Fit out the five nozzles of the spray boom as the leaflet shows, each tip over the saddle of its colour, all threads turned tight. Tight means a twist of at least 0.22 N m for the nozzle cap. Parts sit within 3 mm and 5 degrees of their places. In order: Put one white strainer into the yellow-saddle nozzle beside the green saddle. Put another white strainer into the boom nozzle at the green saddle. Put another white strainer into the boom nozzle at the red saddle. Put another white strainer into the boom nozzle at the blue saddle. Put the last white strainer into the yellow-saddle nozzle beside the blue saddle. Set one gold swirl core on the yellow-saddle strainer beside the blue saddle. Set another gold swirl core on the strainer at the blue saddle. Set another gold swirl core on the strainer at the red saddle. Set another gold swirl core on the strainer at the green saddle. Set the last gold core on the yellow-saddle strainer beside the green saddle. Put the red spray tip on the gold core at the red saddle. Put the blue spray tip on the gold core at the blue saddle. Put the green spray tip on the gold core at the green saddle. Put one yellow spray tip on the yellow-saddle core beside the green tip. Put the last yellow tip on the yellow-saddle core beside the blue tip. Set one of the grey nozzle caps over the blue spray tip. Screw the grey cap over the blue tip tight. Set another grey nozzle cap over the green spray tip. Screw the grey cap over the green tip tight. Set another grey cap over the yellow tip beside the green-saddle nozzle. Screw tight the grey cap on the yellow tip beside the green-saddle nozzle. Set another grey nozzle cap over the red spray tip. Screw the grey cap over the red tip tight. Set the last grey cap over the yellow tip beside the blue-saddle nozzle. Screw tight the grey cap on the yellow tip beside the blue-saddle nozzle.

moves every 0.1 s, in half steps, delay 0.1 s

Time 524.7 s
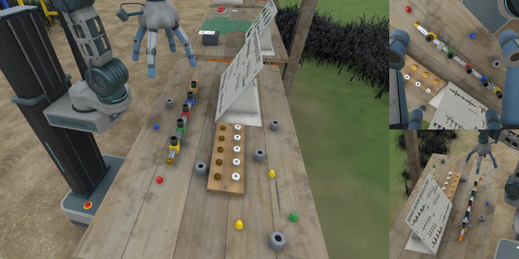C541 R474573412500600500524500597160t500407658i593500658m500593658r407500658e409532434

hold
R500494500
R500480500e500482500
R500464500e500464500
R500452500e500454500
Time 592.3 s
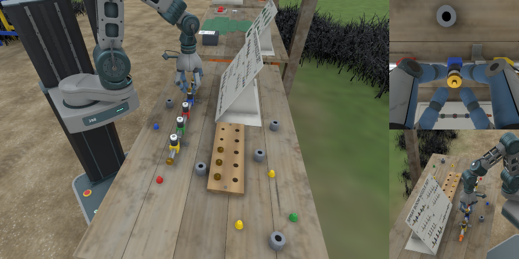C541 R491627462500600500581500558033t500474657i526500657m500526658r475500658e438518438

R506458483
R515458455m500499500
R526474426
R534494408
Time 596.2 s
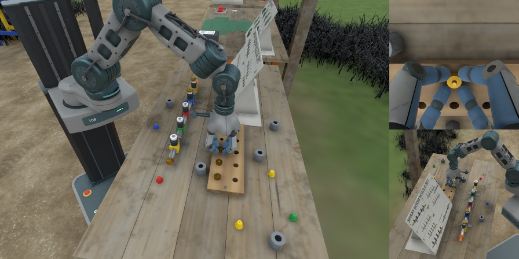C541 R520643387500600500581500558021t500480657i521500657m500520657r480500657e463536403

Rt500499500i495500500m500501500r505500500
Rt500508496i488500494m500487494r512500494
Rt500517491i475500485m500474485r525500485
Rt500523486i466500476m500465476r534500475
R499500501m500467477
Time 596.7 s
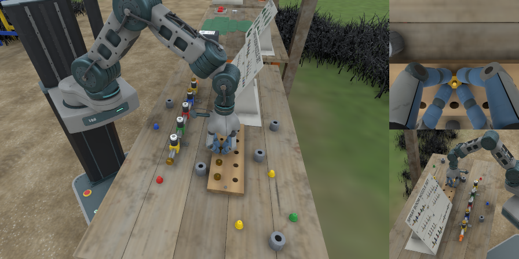C541 R520643386500600500581500558015t500483656i518500657m500517657r484500657e463536403

R499488501r532500477
R498474504t500514492i476500484m500476484r524500484
R497454514t500515491i475500483m500475483r525500483
R489444538i474500482m500474482r526500482
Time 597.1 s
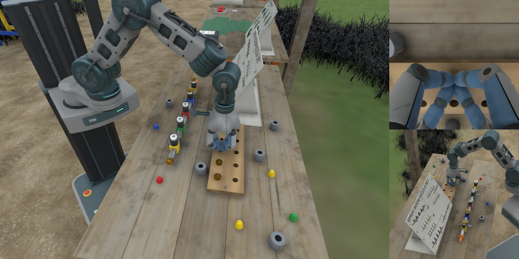C541 R519641387500600500581500558005t500488654i513500654m500512654r489500654e462535403

R481448570
R473454594
R470460605
R466466604
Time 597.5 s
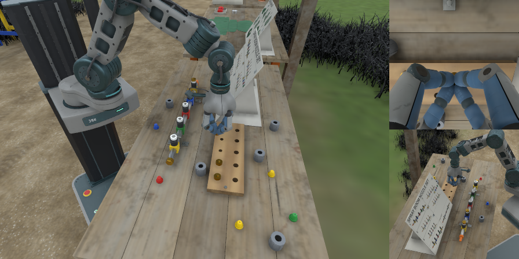C541 R516630399501600500581500558005t500488654i513500654m500512654r489500654e455528411

R460468604e457470554
R449468598e449472548
R438466592e438474539
R428468579
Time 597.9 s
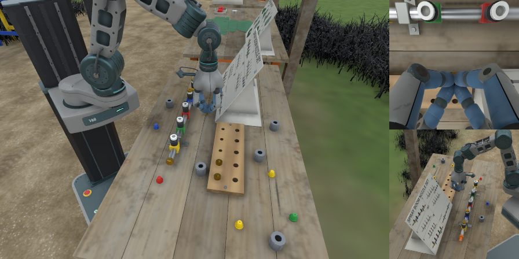C541 R506623423501600499582500558004t500488654i513500654m500512654r489500654e441520423

R420468567
R425474554
R441482536
R464490520
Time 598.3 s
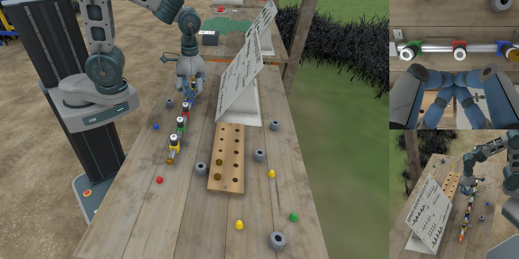C541 R490617436501600500581499558004t500488654i513500654m500512654r489500654e426517426

R483496508
R496498501
R501500499501500501500
R501500499
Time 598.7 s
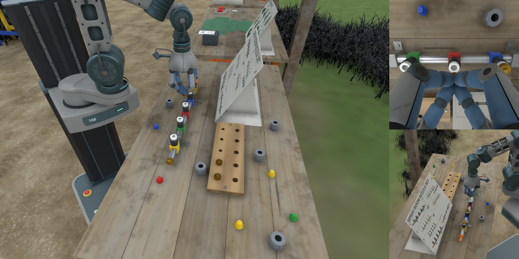C541 R487616438500600500581500558004t500488654i513500654m500512654r489500654e424517425

hold
R500502500
R500518500
R500536500
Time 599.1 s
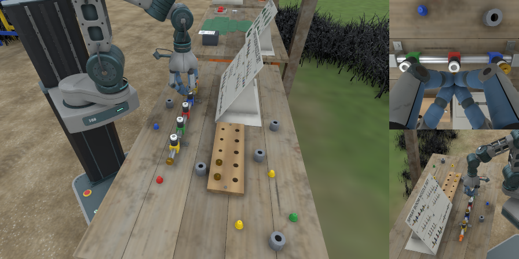C541 R487616438500600500581500558004t500488654i513500654m500512654r489500654e425517426

R499544499
R499540499
R499530499
R500522500
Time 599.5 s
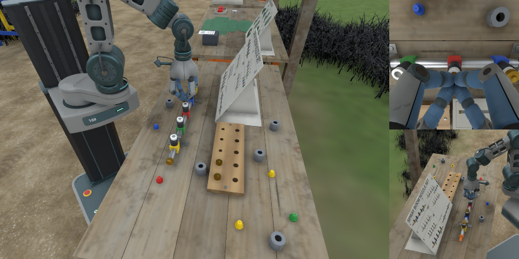C541 R487625438500600500581500558004t500488654i513500654m500512654r489500654e430517426

hold
hold
hold
R500504500t500513492i476500484m500477484r523500484
Rt500503497i490500493m500490493r509500493
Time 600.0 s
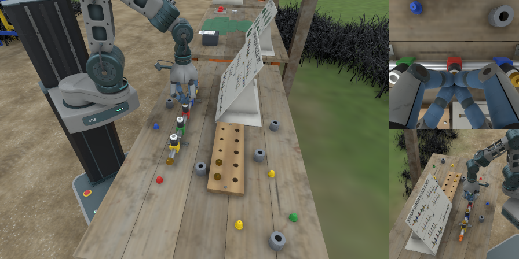C541 R487626438500600500582500558005t500488654i513500654m500512654r489500654e431517427

Rt500491502i506500501m500507501r492500501
Rt500487504i513500504m500514504r485500504
Rt500486505i515500505m500515505r484500505
Rt500491503i514500505m500512504r488500504
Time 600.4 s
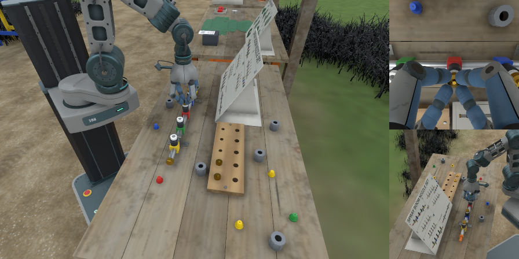C541 R487627438500600500581500558026t500477657i522500657m500522657r478500657e431517427

Rt500497501i506500501m500504501r496500501
Rt500501500i501500500
R500490500t500501500i498500500
R500474500i498500500r501500500
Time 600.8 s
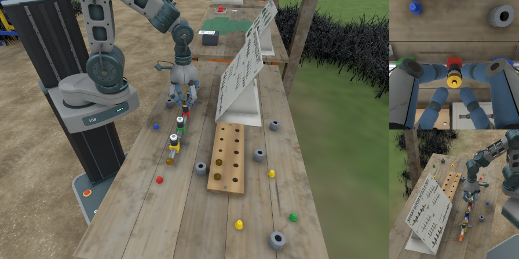C541 R487626438500600500581500558033t500474658i527500658m500526658r474500658e431517427

R505462487
R514456465
R526468440
R536490422
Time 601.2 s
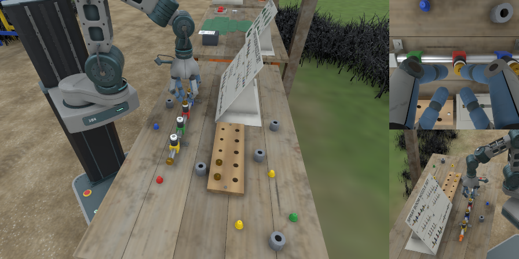C541 R489619433500600500581500558033t500474658i526500658m500526658r475500658e428517425

R539510411
R541518406
R541520406
R539520408
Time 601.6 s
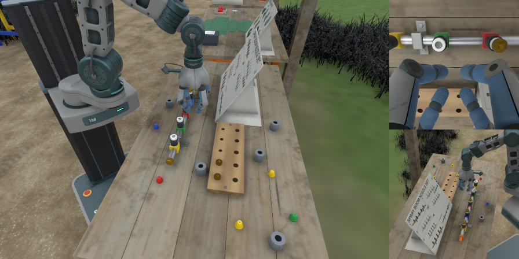C541 R497621415499600501581500558033t500474658i526500658m500526658r475500658e434518419

R541518406
R541518406
R541518409
R541520409
